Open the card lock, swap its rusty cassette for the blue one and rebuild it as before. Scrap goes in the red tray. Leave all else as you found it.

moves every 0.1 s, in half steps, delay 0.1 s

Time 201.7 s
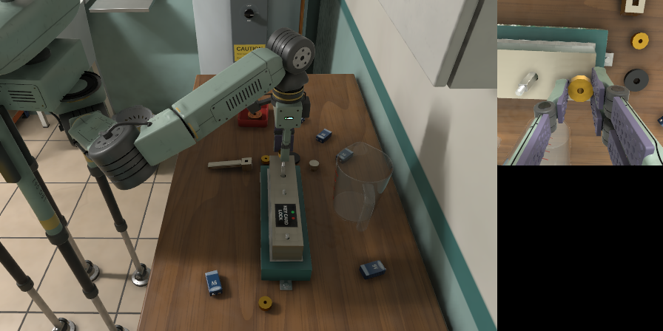C543 R515642416500600500497500600023e440611376

R496508499498504501500
hold
R500506500501500502500
R498508501501494502500
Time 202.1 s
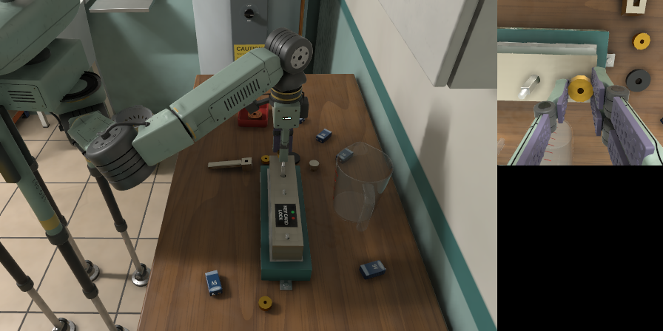C543 R515642415501600499499501600023e439610375

R501506502500492500500
hold
R501502502
R501504502
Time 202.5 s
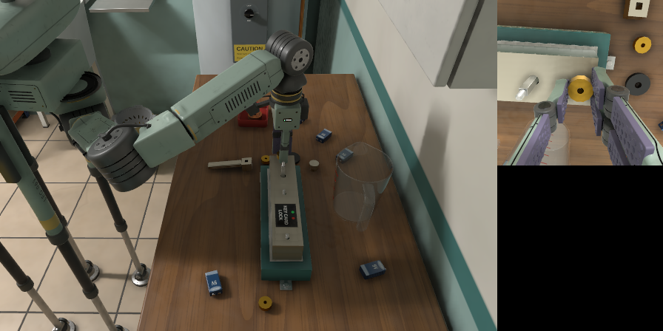C543 R515643415500600500495500600023e439611375

R500508500
R501508502
R500506500500500500500
R500508500
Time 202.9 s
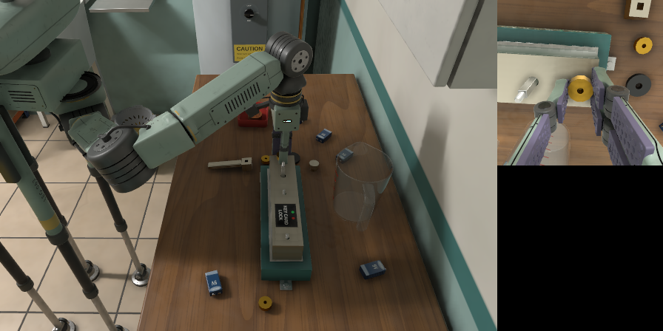C543 R514644415500600499495501600023e439612375

R500510500
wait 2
R502508499
R502508499499500503500
R502500499500500500500
hold
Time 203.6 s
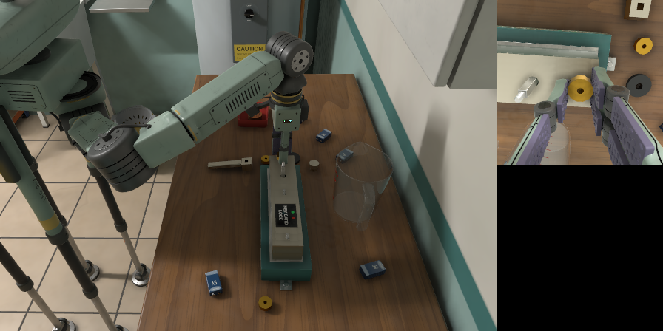C543 R514644415499600499495501600023e439611375

hold
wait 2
R500500500501516497500
R500500500501536497500
R500500500502568499500
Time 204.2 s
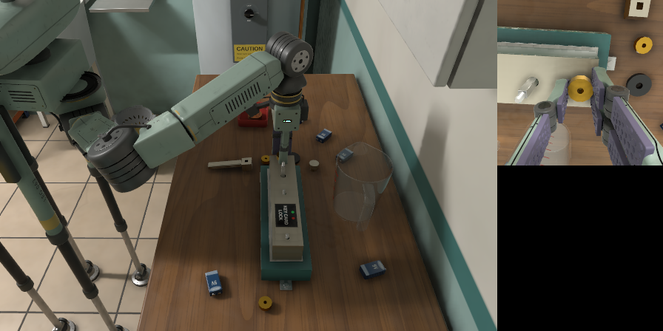C543 R514644415500600499499501600023e439611375

R500500500502596499500
R500500500502610499500
R500500500502612499500
R500500500502614499500
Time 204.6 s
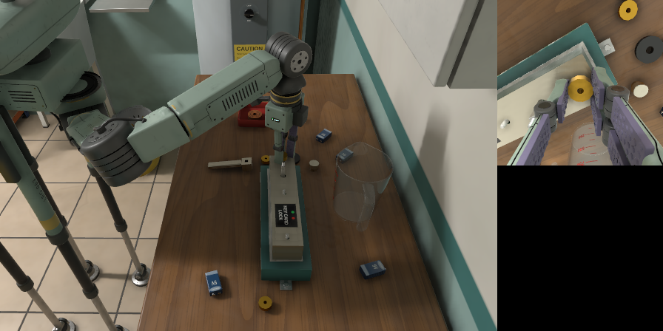C543 R514644415500600500559500581023e437607375

R501500502502610499500
R501500502500614500500e492478507
R500500500500612500500e497490503
R500500500500614500500e500500500
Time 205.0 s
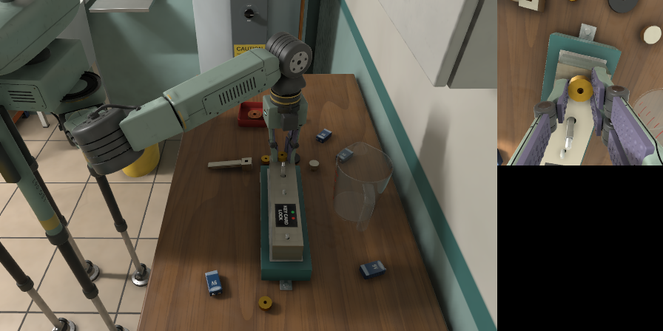C543 R514644415500600500599500511023e435602377

R502500499500614500500e502502499
R503500501500614500500e501496502
R503500501500614500500e503500501
R502500499500614500500
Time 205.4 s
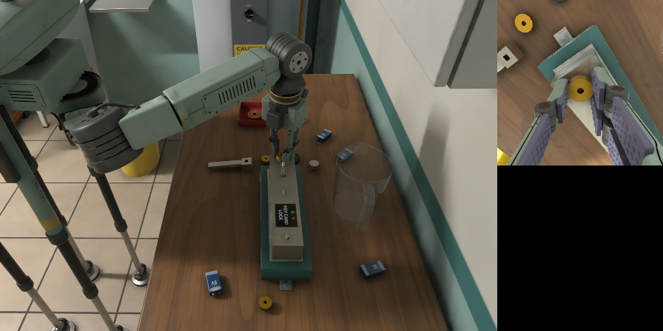C543 R514644415500600500575500434023e435601377

R502500499500612500500e503502501
R502500499500614500500e503502501
R502500499500614500500e506508498
R502500499500612500500
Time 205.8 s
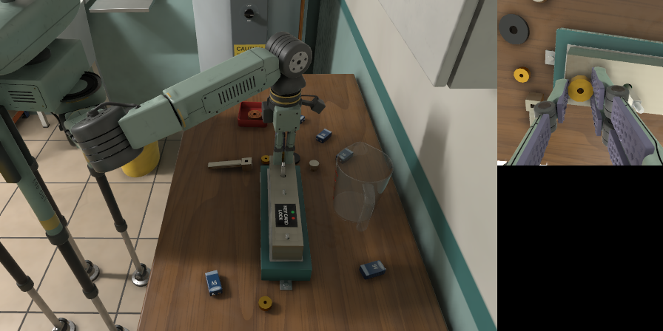C543 R514644415500600500501500400023e434601377

R502500499500614500500e500500500
R501500497500612500500e502502499
R501500497500612500500e501506497
R501500497500614500500e500500500
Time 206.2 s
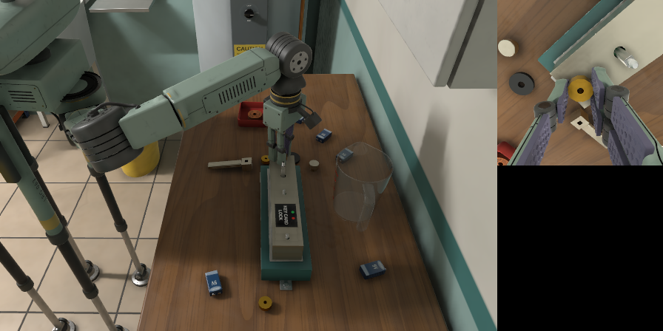C543 R514644415500600500427500432023e435601377

R501500497500614500500e502504499
R501500497500612500500e502502499
R499500498500610500500
R499500498500604500500
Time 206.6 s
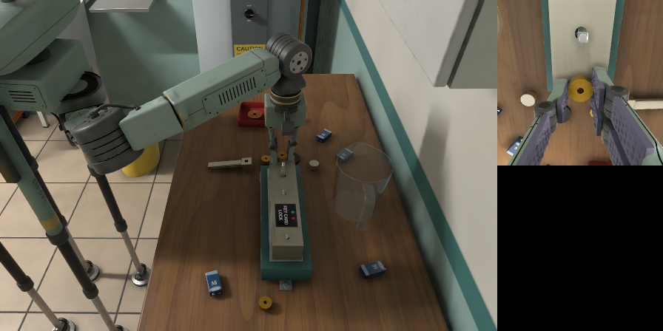C543 R514644415500600501400500509023e435602377

R499500498500590500500
R499500498500554500500
hold
hold
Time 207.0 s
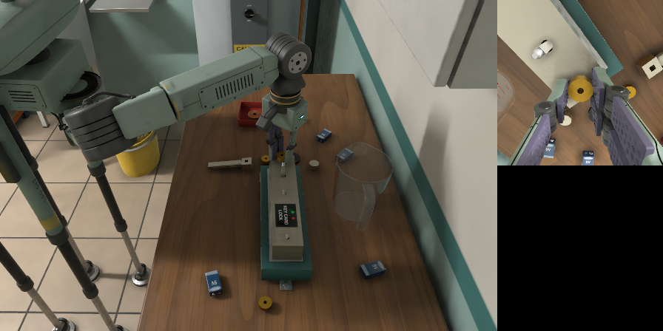C543 R514644415501600501424500565023e432597378

hold
R499500498500486500510
R499500498500468500500
R499500498498436501500
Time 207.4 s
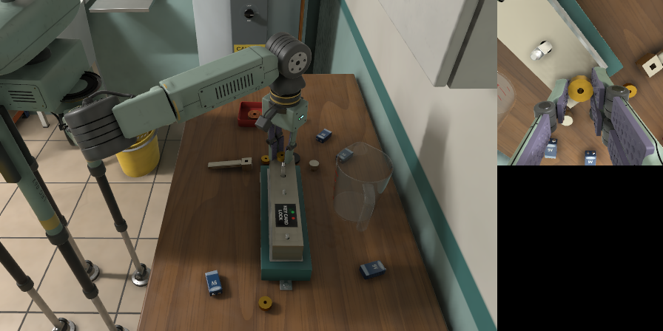C543 R514644415501600501422500563024e432597378

R501500502498406501500e515534489
R501500502500392500500
R500502500500388500500
R500500500500386500500
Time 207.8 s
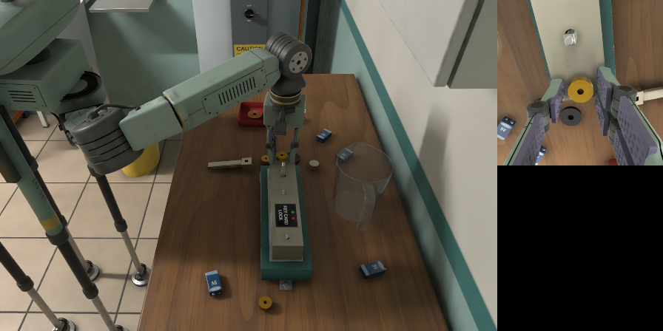C543 R514644415500600500400500507033e435603376

R500500500500388500500
R500500500500386500500
R500500500500388500500
R500500500498388501500e504506501
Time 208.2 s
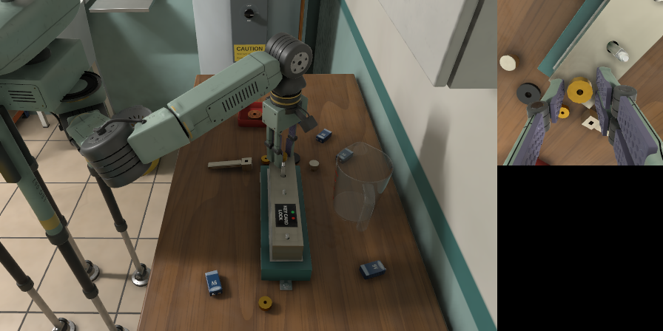C543 R514644415500600501428500431033e438609375

R500500500498388501500
R500500500500386500500e502504499
R500502500500388500500e496496499
R500500500500390500500
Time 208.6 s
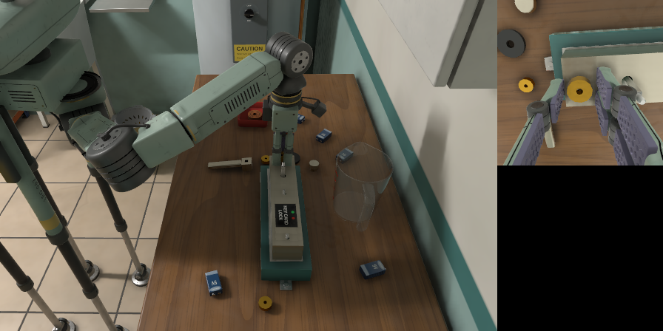C543 R514644415500600500503500400033e439611375

R501500502500390500500e498496501
R500500500500386500500e496492501
R499500498500388500500
R500498500500388500500e498496501
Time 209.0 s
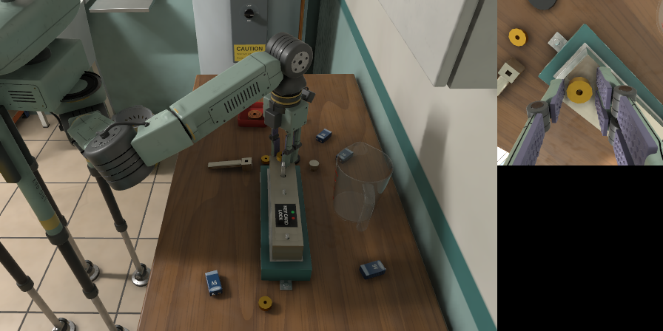C543 R514644415500600499575500434033e438610375

R501500502500386500500
R500500500500388500500e503510497
R500502500500390500500e497498499
R500502500500388500500
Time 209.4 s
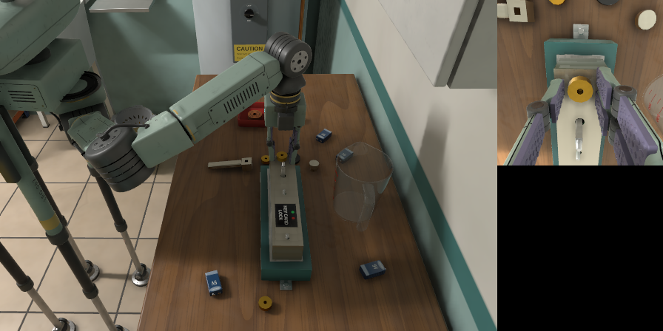C543 R514644415500600500599500511033e439611375

R500500500500388500500e500504500
R500500500500388500500e496494501
R500500500500394500500
R500498500500412500500
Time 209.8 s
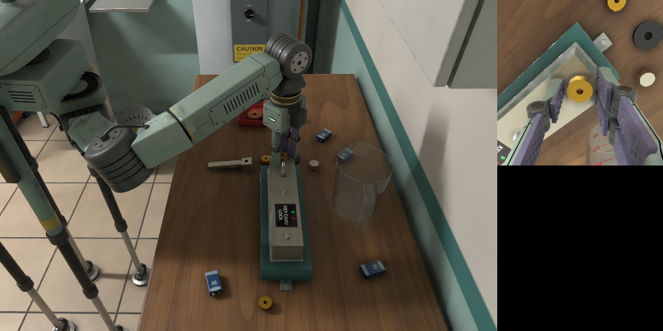C543 R514644415500600500559500581033e438611375

R500500500500436500488
R500500500500472500500
R500500500500508500500
R500500500500556500500
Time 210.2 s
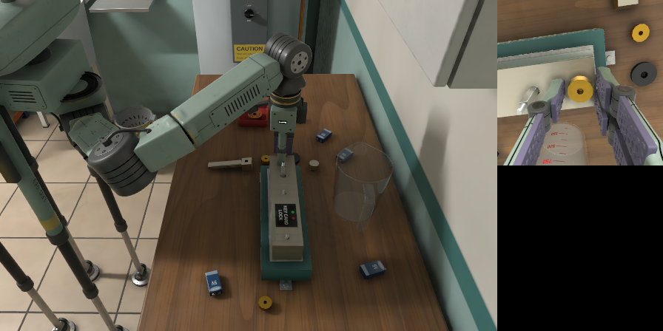C543 R514644415500600500515500599029e439613374

R500500500500594500500
R500500500500610500500e487466506
R501500502500614500496
R501500502500612500500
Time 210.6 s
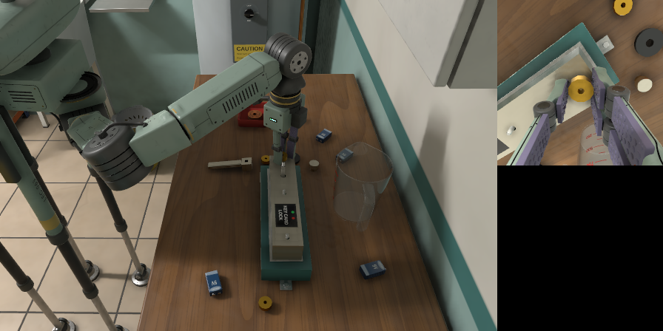C543 R514644415500600500567500574024e437609375

R501500502500612500500
R502500499500612500500
R502500499500612500500e494482506
R502500499500616500500e499492503
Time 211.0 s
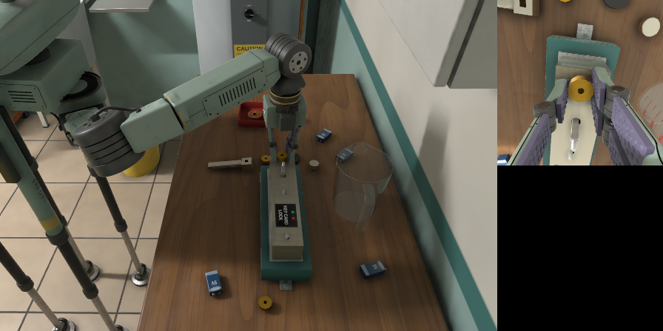C543 R514644415500600500600500502024e435602377

R502500499500614500500e502502499
R502500499500612500500e502502499
R502500499500612500500e499496503
R502500499500614500500e500500500
